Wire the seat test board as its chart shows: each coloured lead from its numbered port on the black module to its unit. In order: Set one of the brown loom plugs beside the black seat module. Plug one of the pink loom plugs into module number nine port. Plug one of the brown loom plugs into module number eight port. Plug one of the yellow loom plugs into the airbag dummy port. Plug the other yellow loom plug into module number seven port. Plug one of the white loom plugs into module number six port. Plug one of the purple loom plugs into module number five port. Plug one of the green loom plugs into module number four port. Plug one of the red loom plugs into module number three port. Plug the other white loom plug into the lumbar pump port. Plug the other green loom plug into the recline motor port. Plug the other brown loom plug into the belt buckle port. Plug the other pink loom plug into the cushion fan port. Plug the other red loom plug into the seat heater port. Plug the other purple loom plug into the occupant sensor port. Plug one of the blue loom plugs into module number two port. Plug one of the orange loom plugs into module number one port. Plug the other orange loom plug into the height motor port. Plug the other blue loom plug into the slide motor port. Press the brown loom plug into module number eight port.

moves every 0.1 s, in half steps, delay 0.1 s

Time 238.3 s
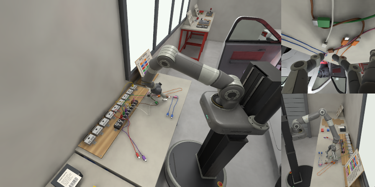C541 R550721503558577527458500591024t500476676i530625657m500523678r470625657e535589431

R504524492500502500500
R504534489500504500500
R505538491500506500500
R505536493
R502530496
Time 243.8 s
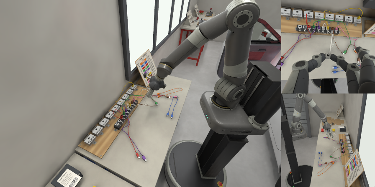C541 R513670447469592525543490590013t500480675i530594676m500516677r470595677e594531403

R425520481521492532500
R429520483521492532500
R443514487517494525500
R464508493511496517500
R483504501t500511496m500484494e478524464
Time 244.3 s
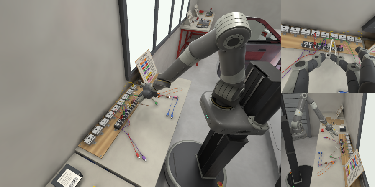C541 R494674442446576536540486590013t500480675i530594676m500516677r470595677e579541382

R497502503503500503500t500512496m500482493e491512479
Rt500511496m500484494r500499500e498504494
R501500502501500502500t500507498m500490497
Rt500505498m500492497
hold
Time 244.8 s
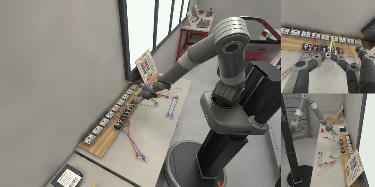C541 R493674442444574537540485590013t500480675i530594676m500516678r470594677e576544377

hold
hold
R478508502
R451516503
R421524507500500503500
R401528508499498506500t500507497m500490496r500501500
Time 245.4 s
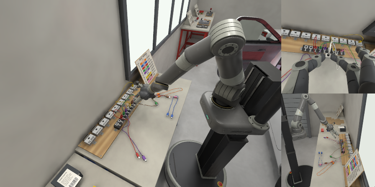C541 R488676442443574537540485590014t500480676i530594676m500516678r470594677e572547377

R393532507498498507500t500509497m500488496
R390532507496498508500t500510496m500486494
R391532508496498508500t500511496m500484494
R391532508498498510500t500512495m500482492e438562522
R394538509496498511500t500513495m500481492e438568519
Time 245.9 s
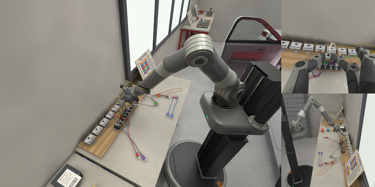C541 R458685445439571535540489591013t500480675i530594676m500516678r470595677e553561383

R400546507496498511500e441574522
R417566508498498510500
R438586509498498510500
R462588507
R482580507499498506500
